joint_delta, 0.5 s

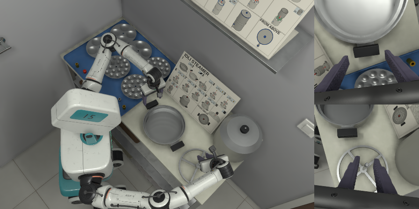R joints 112 21 -117 46 -34 84 -78, 598 -116 1008, -6 50 -87, 99 13 0, 34. L joints 130 59 -119 116 -70 87 -18, 394 276 953, 0 1 -100, -93 -36 0, 88. Torso joints 289. Base. Camera 214 -495 2394, 12 45 -88, 99 -15 6

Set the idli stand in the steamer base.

R498497501492501506500466 B500500500
